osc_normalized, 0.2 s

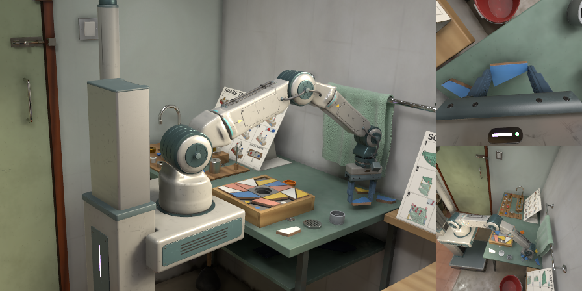R 703 -152 40, 0 0 -100, -87 49 0, 66. Base. Camera -771 -1030 717, 65 70 -29, 74 -67 3

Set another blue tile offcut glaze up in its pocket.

[-0.246, 0.114, 0.124, 0.001, -0.001, -0.204, -0.15, 0.000, 0.000, 0.000]
